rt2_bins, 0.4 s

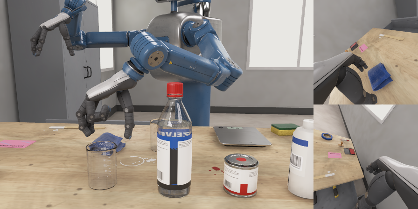R 777 -63 1225, 0 0 -100, 100 0 0, 136, tips 21 -15 175, 30 148 177, 6 149 178, -18 150 173, -40 147 146. L 830 536 977, 3 -3 -100, -63 77 -4, 102, tips 22 -5 177, 34 -128 178, 9 -128 178, -14 -57 94, -30 -56 84. Camera 1197 1218 1199, -62 -76 -18, -77 63 0

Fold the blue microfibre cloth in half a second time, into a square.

0 128 128 128 128 128 128 0 128 128 128 128 128 128 128 128 128 128 128 128 128 128 128 128 128 128 128 128 128 105 128 117 128 128 138 128 128 138 128 128 128 128 128 128 128
